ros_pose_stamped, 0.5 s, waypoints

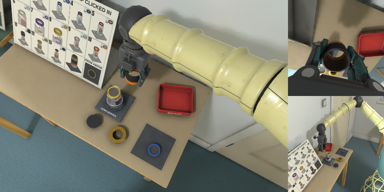R 772 16 848, -1 -1 -100, -21 -98 1, 55. Camera 429 -64 1460, 41 4 -91, 26 -96 8
pose: {position: {x: 0.7716, y: 0.0159, z: 0.8484}, orientation: {x: 0.994, y: -0.108, z: -0.005, w: 0.003}}
gripper: {position: 0.0548}

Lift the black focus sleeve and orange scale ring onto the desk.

pose: {position: {x: 0.7943, y: 0.0013, z: 0.7646}, orientation: {x: 0.994, y: -0.108, z: -0.002, w: 0.001}}
gripper: {position: 0.0454}
